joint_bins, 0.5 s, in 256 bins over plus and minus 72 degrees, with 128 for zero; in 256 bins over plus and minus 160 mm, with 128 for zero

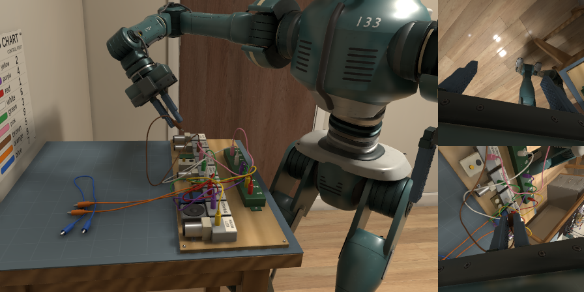R joints 98 81 -106 114 -52 78 -16, 327 -269 168, -24 59 -77, -57 56 60, 10. L joints 99 74 -86 117 -82 100 -137, 379 334 227, 0 0 -100, 0 -100 0, 110. Torso joints 390. Base. Camera 862 368 444, -68 -63 -37, -69 72 5

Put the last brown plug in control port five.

122 122 133 140 124 133 57 0 128 128 128 128 128 128 128 255 128 128 128 128
